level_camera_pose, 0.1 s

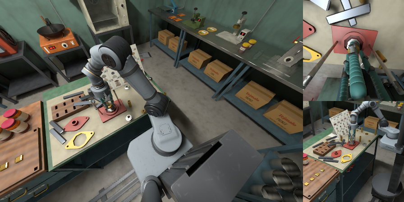R -319 639 396, -7 100 -4, 13 5 99, 41. Base. Camera 746, 0 83 55, 100 0 0
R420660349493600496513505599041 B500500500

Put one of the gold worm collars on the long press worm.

R420660349493600496513505599055
